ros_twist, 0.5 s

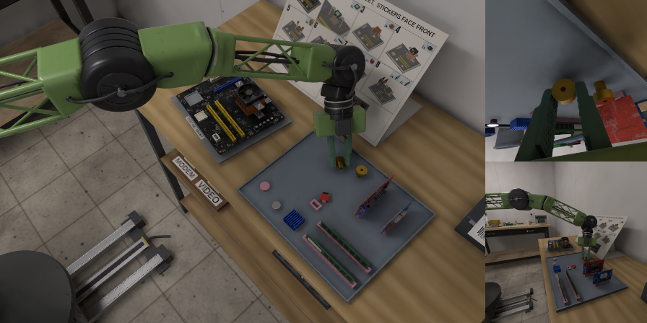R 1157 -150 19, -12 -56 -82, 98 -22 0, 24. Base. Camera 840 -574 850, 10 53 -84, 95 -30 -8

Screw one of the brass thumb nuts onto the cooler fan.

twist: {linear: {x: -0.028, y: 0.016, z: 0.045}, angular: {x: 0.65, y: -0.14, z: -0.02}}
gripper: {position: 0.000}
cmd_vel: {linear: {x: 0.000, y: 0.000}, angular: {z: 0.000}}
